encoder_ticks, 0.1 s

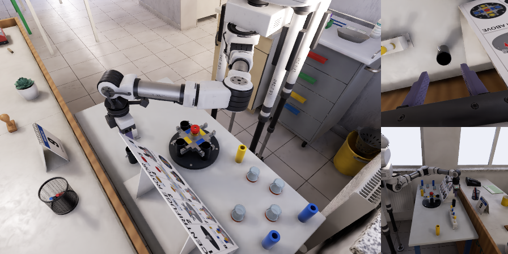R joints -36 99 86 88 83 94 140, 799 -76 156, 1 1 -100, 20 98 1, 59. Torso joints 611. Base. Camera 1035 432 774, -51 -44 -74, -68 74 2
1635,3169,3027,3044,2988,3121,3637,59,611,0,0,2048

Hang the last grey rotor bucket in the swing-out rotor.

1636,3173,3038,3052,2995,3113,3528,59,611,0,0,2048
